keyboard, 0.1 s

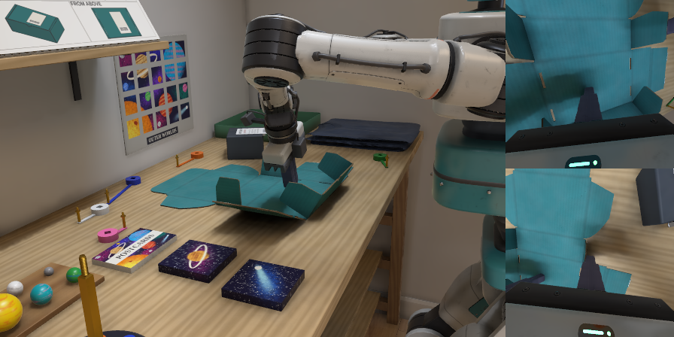R 53 355 1236, -8 99 -13, 45 15 88, 0. L 79 401 1037, 15 94 32, 42 -35 84, 0. Base. Camera 1216, -1 31 95, 100 4 0

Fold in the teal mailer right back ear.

R> a8 f4 s15 k2 j1
